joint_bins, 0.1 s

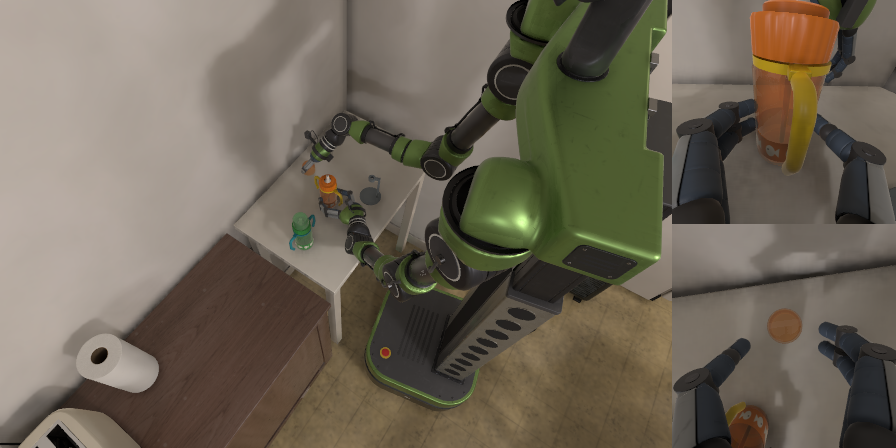R joints 11 10 77 43 -65 73, 634 -266 868, 43 -12 -89, -26 -97 0, 76, tips 0 -47 145, 12 46 147, -12 46 147. L joints -40 11 40 141 -41 -57, 518 -162 850, 90 -41 -12, -42 -91 0, 55, tips 0 36 145, 12 -36 146, -12 -36 147. Torso joints 744. Camera 158 570 2048, 21 -46 -86, -92 -39 -2

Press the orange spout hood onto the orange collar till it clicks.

128 132 118 130 133 123 136 128 129 128 128 128 128 128 128 128 128 128 128 128 128 128 81 128 128 128 128 128 128 128 128 128 128
